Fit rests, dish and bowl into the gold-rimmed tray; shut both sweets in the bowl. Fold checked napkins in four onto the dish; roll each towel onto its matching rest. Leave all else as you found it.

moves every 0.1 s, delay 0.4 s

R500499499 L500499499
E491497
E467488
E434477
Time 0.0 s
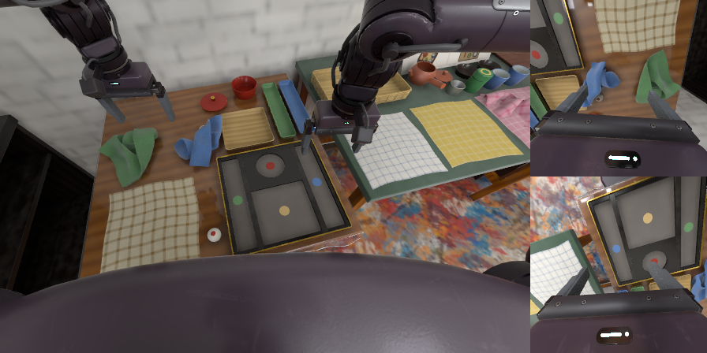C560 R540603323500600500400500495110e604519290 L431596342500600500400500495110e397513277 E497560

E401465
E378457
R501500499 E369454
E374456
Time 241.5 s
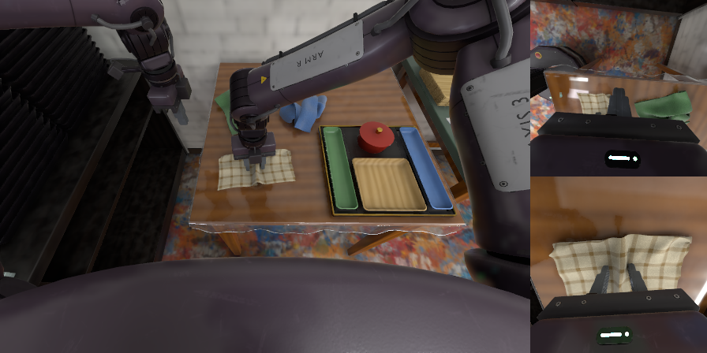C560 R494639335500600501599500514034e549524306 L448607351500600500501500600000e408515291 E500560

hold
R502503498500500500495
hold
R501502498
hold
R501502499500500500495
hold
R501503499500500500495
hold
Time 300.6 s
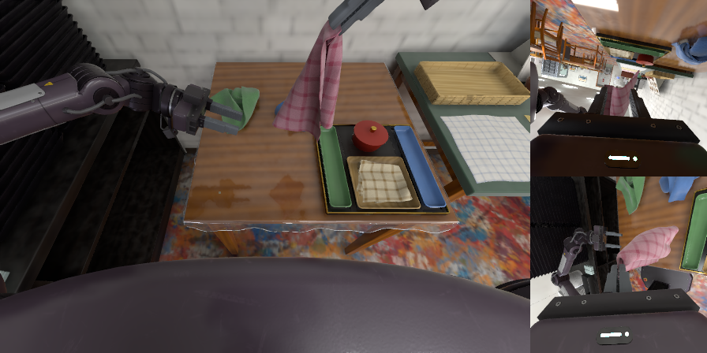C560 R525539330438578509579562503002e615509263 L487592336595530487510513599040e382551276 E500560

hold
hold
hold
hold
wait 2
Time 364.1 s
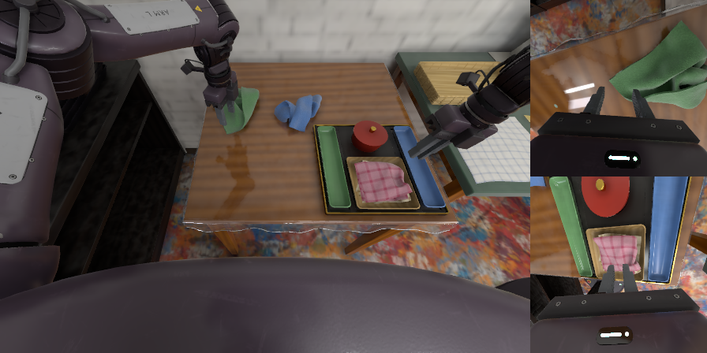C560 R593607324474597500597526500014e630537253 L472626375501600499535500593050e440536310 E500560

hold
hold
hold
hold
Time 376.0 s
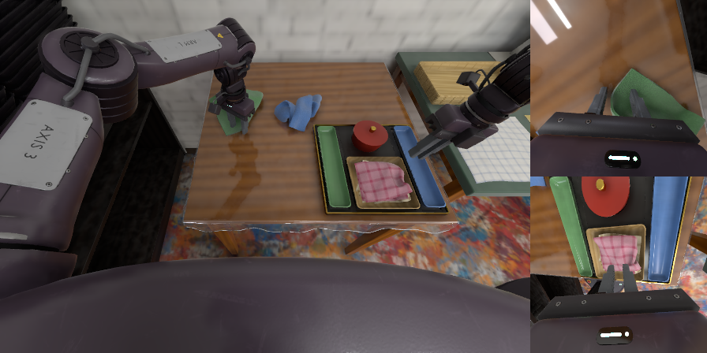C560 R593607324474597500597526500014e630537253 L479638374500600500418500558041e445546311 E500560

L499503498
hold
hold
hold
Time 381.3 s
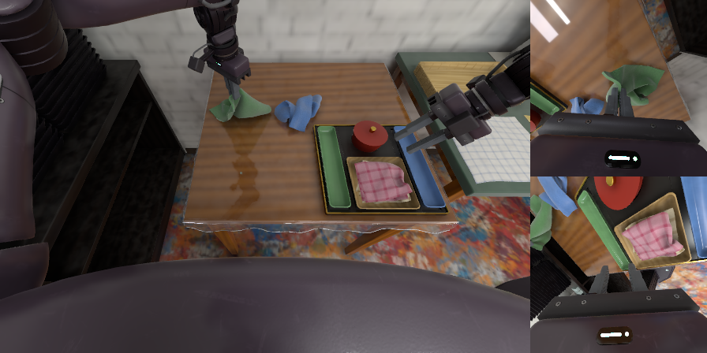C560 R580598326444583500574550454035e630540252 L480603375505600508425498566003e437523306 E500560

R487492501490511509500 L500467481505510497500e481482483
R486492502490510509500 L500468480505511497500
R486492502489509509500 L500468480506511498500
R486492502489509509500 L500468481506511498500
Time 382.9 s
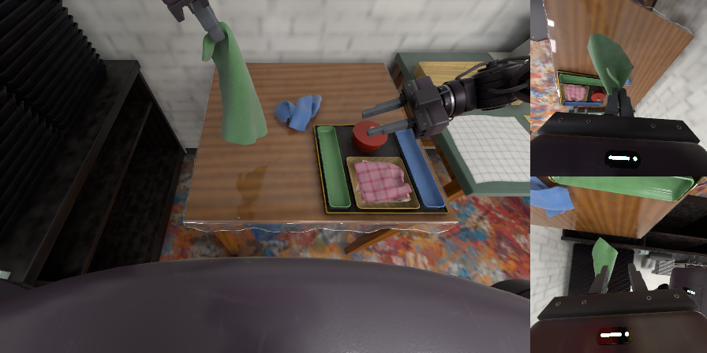C560 R555588333408540500507514401035e631546252 L482548342531589532479474594003e401502273 E500560

hold
R499499499500500500500 L499499499
hold
hold
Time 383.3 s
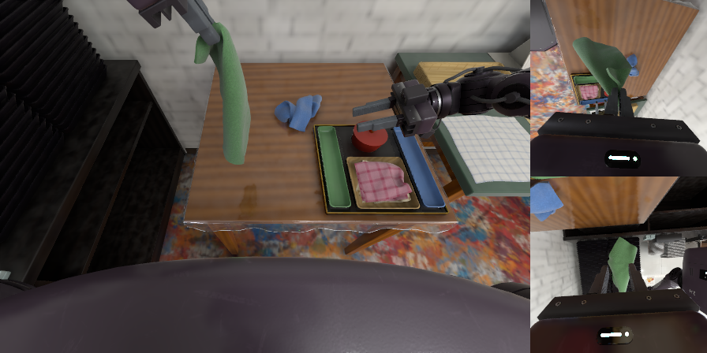C560 R551587335405531500501501400035e631547254 L483544333536587533493468594003e397502269 E500560

hold
hold
hold
hold
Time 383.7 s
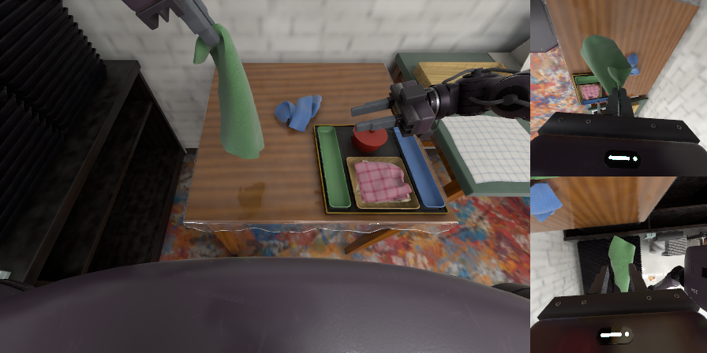C560 R551587335405531500500500400035e631547254 L483544333536587533494467594003e397502268 E500560

hold
hold
hold
hold
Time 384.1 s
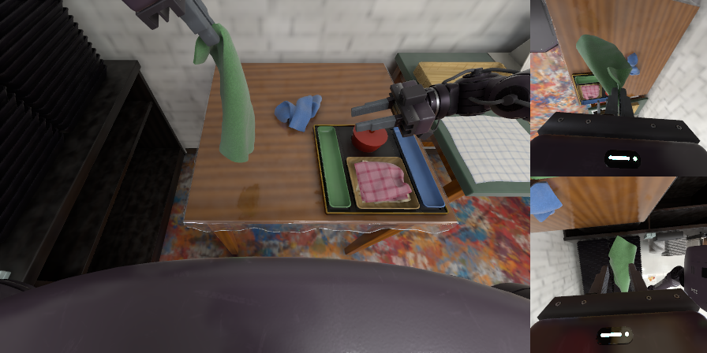C560 R551587335405531500500500400035e631547254 L483544333536587533493467594003e397502268 E500560

hold
hold
hold
hold
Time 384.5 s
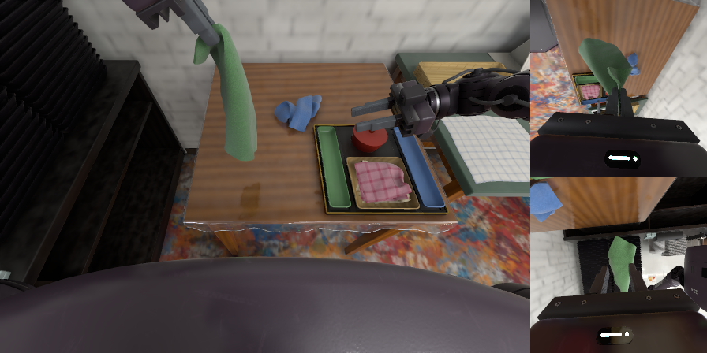C560 R551587335405531500500500400035e631547254 L483544333536587533493467594003e397502268 E500560

hold
hold
hold
hold
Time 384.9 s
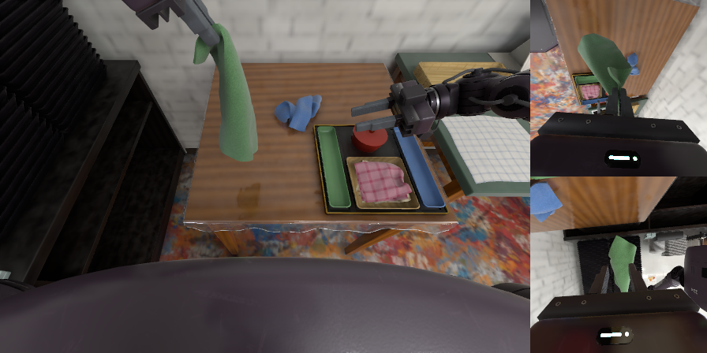C560 R551587335405531500500500400035e631547254 L483544333536587533493467594003e397502268 E500560

hold
hold
hold
hold
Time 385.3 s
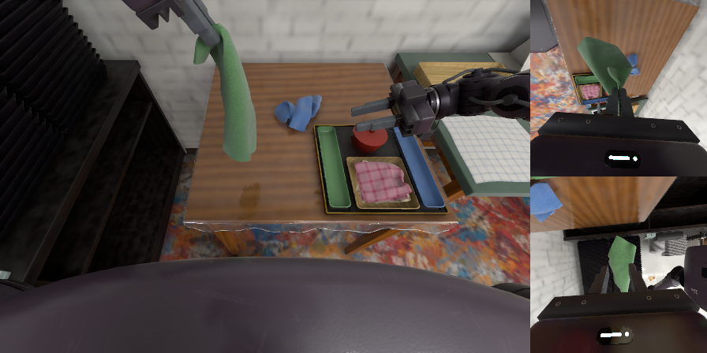C560 R551587335405531500500500400035e631547254 L483544333536587533493467594003e397502268 E500560

hold
hold
hold
hold
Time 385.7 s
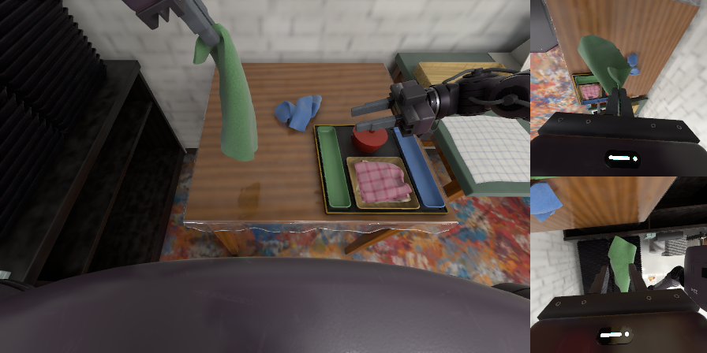C560 R551587335405531500500500400035e631547254 L483544333536587533493467594003e397502268 E500560

hold
hold
hold
hold
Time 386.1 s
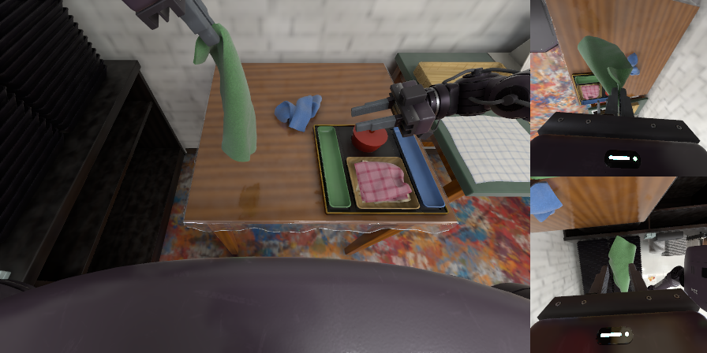C560 R551587335405531500500500400035e631547254 L483544333536587533493467594003e397502268 E500560

hold
hold
hold
hold
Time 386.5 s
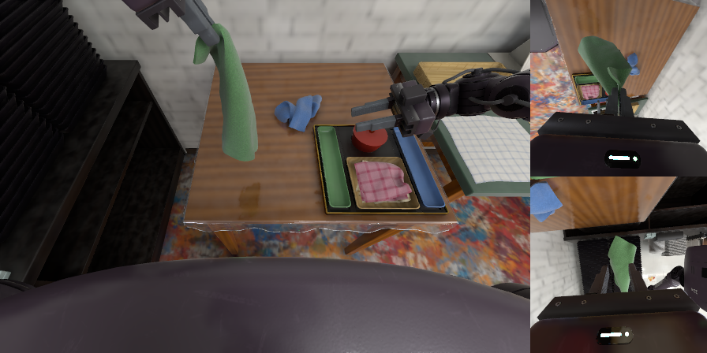C560 R551587335405531500500500400035e631547254 L483544333536587533493467594003e397502268 E500560

hold
hold
hold
hold
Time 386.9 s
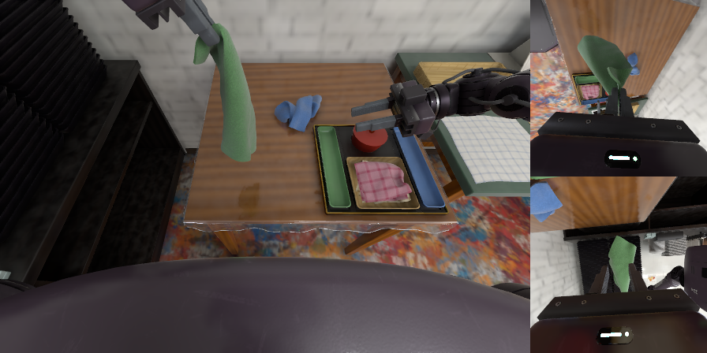C560 R551587335405531500500500400035e631547254 L483544333536587533493467594003e397502268 E500560

hold
hold
hold
hold
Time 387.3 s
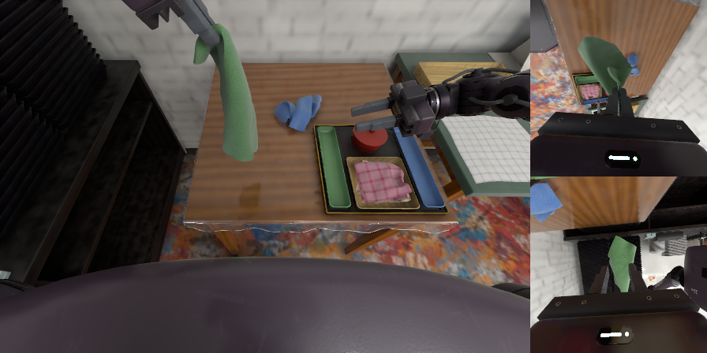C560 R551587335405531500500500400035e631547254 L483544333536587533493467594003e397502268 E500560

hold
hold
hold
hold
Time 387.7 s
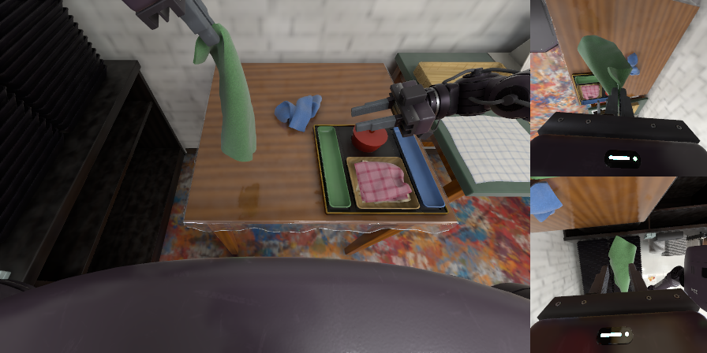C560 R551587335405531500500500400035e631547254 L483544333536587533493467594003e397502268 E500560

hold
hold
hold
hold
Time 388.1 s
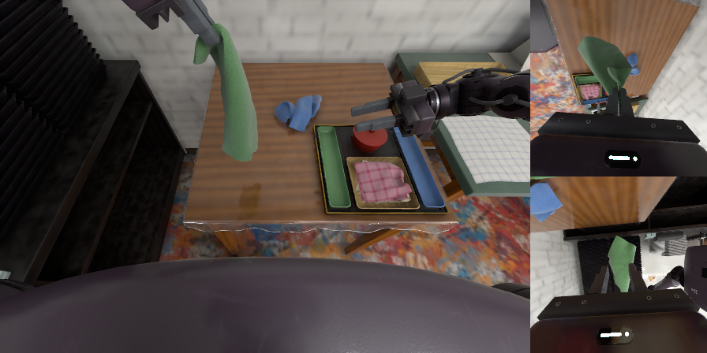C560 R551587335405531500500500400035e631547254 L483544333536587533493467594003e397502268 E500560

hold
hold
hold
hold
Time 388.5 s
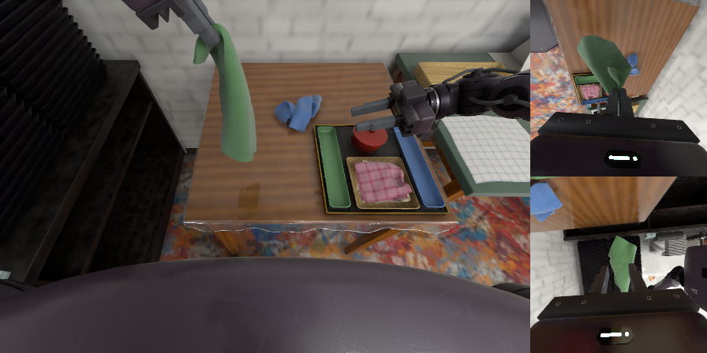C560 R551587335405531500500500400035e631547254 L483544333536587533493467594003e397502268 E500560

hold
hold
hold
hold
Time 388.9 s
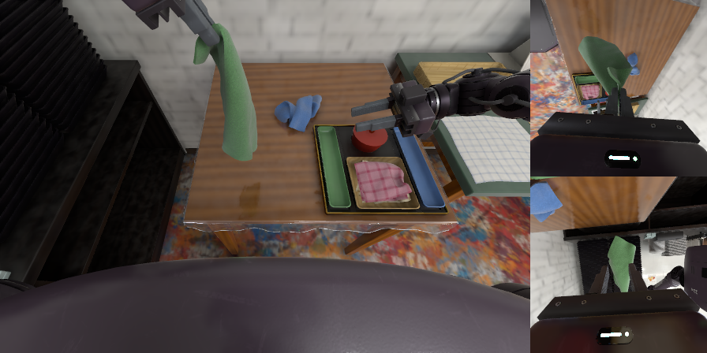C560 R551587335405531500500500400035e631547254 L483544333536587533493467594003e397502268 E500560

hold
hold
hold
hold
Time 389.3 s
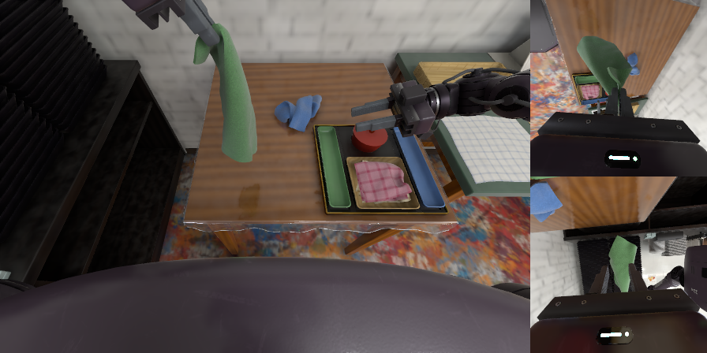C560 R551587335405531500500500400035e631547254 L483544333536587533493467594003e397502268 E500560

hold
hold
hold
hold
